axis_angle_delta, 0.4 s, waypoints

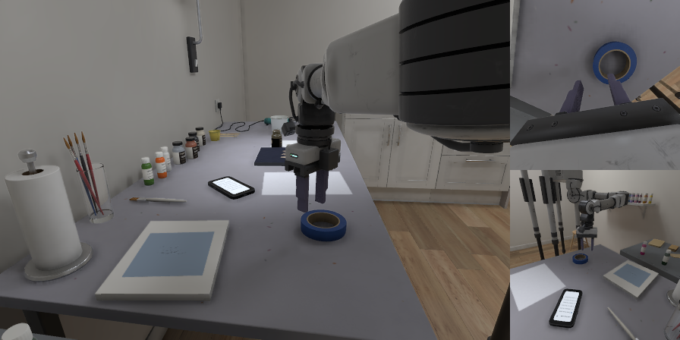R 553 -265 85, 1 0 -100, -85 -52 -1, 46. Camera 748 239 343, -15 -93 -33, -98 17 -4

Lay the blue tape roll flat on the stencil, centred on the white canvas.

position: -0.3 -0.3 -5.8; rotation: 0.89 0.39 0.24 0.1
